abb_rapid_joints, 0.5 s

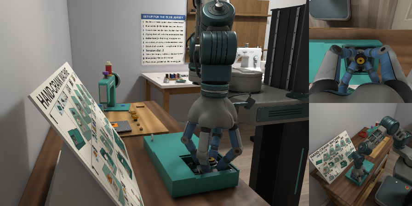R joints 14 -81 40 92 0 48 21, 393 356 46, 0 0 -100, 70 71 0, 34, tips 0 -27 156, 27 0 156, 0 26 156, -26 0 156. Torso joints 582. Base. Camera 657 812 324, -26 -93 -26, -96 27 0
MoveAbsJ [14.1,-80.7,39.7,92.2,0.2,48.2,20.8], vmax, fine, tool0;
g_MoveTo 34.0;
Set_thumb [0.0,-26.7,156.1];
Set_index [27.2,0.0,156.4];
Set_middle [0.0,26.3,156.2];
Set_ring [-25.9,0.0,156.1];
Set_torso [581.8];
Set_base [0.0,0.0,0.0];

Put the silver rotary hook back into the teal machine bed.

MoveAbsJ [14.9,-81.6,41.7,91.7,0.2,46.6,20.9], vmax, fine, tool0;
g_MoveTo 19.2;
Set_thumb [0.0,-17.6,152.5];
Set_index [11.4,-1.0,149.4];
Set_middle [1.0,10.6,148.7];
Set_ring [-11.8,-1.0,150.1];
